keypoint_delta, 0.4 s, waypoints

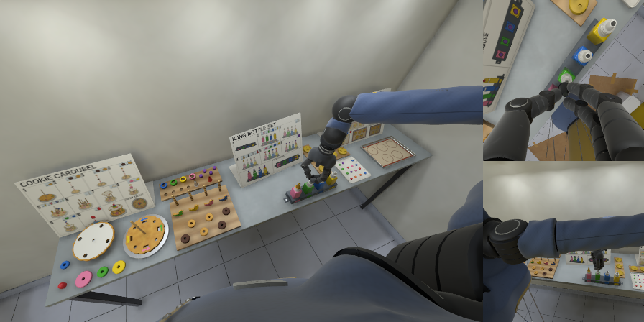R 330 723 505, -2 100 0, 81 1 -59, 5, tips 0 -14 177, 15 16 179, -15 10 178. Base. Head -15 50. Camera 889, 0 77 64, 100 0 0

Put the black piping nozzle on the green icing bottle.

R507511501507500497500499502t500502499i500497499m500500500 B500500500 E501500
